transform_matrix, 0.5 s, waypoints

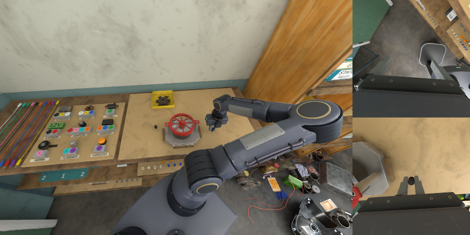R 192 -504 76, 1 0 -100, -61 -79 0, 17. L 325 440 327, 0 0 -100, 0 -100 0, 110. Base. Head -43 52. Camera 26 -52 739, 45 -42 -79, -68 -73 0
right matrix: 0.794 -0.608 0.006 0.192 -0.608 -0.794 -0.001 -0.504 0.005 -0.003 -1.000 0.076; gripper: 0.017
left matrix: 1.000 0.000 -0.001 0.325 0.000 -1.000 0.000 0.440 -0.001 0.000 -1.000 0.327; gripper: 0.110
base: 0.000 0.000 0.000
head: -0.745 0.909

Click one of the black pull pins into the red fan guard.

right matrix: 0.793 -0.609 0.005 0.238 -0.609 -0.793 0.000 -0.464 0.004 -0.003 -1.000 0.168; gripper: 0.000
left matrix: 1.000 0.000 -0.001 0.325 0.000 -1.000 -0.001 0.440 -0.001 0.001 -1.000 0.327
